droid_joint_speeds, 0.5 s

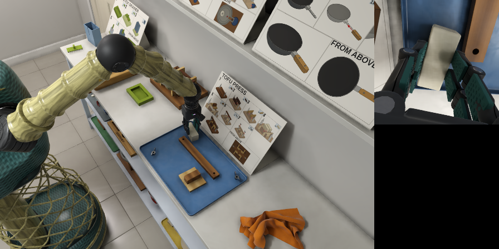R joints 136 26 0 98 -31 -39 -66, 747 -432 56, 0 0 -100, -95 30 0, 39. Torso joints 604. Base. Camera 69 -1203 1187, 44 52 -73, 76 -65 -1

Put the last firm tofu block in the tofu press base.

[0.01, 0.00, 0.01, 0.00, 0.01, -0.02, 0.00, 0.72, 0.000, 0.000, 0.000, 0.000]
